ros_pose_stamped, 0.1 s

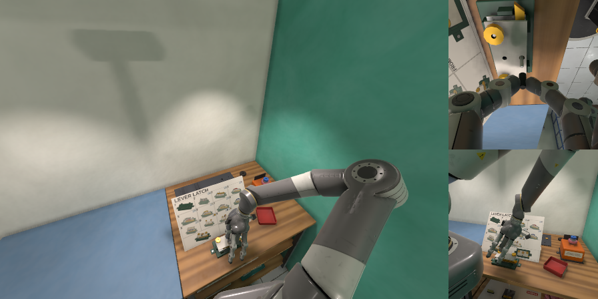R 397 61 114, -11 35 -93, -98 -19 4, 4, tips 0 -16 175, 30 94 176, 0 12 177, -30 94 177. Base. Camera 28 143 906, 82 -13 -56, -15 -99 0
pose: {position: {x: 0.3975, y: 0.0612, z: 0.1141}, orientation: {x: -0.756, y: 0.627, z: 0.156, w: 0.101}}
gripper: {position: 0.0042}
thumb: {thumb_x: 0.0000, thumb_y: -0.0156, thumb_z: 0.1752}
index: {index_x: 0.0303, index_y: 0.0945, index_z: 0.1758}
middle: {middle_x: 0.0000, middle_y: 0.0119, middle_z: 0.1773}
ring: {ring_x: -0.0303, ring_y: 0.0944, ring_z: 0.1767}
base: {forward: 0.0000, left: 0.0000, turn_left: 0.000}

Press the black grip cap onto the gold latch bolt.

pose: {position: {x: 0.3985, y: 0.0610, z: 0.1080}, orientation: {x: -0.756, y: 0.628, z: 0.156, w: 0.100}}
gripper: {position: 0.0000}
thumb: {thumb_x: 0.0000, thumb_y: 0.0004, thumb_z: 0.1682}
index: {index_x: 0.0303, index_y: 0.0955, index_z: 0.1758}
middle: {middle_x: 0.0000, middle_y: -0.0121, middle_z: 0.1663}
ring: {ring_x: -0.0303, ring_y: 0.0954, ring_z: 0.1757}
base: {forward: 0.0001, left: 0.0000, turn_left: 0.000}
